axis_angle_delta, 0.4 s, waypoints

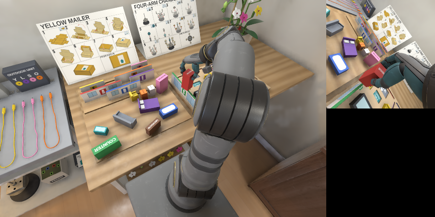R 389 -203 179, 2 -1 -100, 94 34 1, 31, tips 13 17 105, 18 61 105, 3 61 105. Base. Camera 4 123 612, 53 -28 -80, -48 -88 0

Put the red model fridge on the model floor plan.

position: -9.0 -14.8 -2.2; rotation: -0.14 -0.26 -0.95 16.6; gripper: 1.6; thumb: 0.1 1.4 -0.3; index: -0.1 -0.9 -0.2; middle: 0.0 -0.6 -0.2
base: 0.0 0.0 0.0
